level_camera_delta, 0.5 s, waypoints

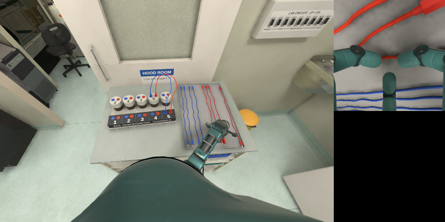R 320 769 388, 1 95 31, -88 15 -46, 24, tips 0 -20 137, 17 10 136, -18 10 137. Base. Head -8 54. Camera 1650, 0 81 58, 100 0 0

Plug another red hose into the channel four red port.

R497486482467498500501t500500500i500500500m500500500 B500500500
